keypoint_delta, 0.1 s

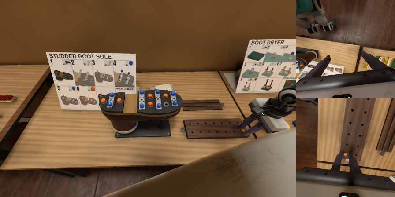R 451 548 241, 0 100 0, -3 0 100, 26. L -453 216 88, 0 100 0, -95 0 -31, 128. Base. Head -18 52. Camera 1305, 0 79 62, 100 0 0

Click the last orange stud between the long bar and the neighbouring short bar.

R500500500499500525500500475 L500500500 B500500500 E500500
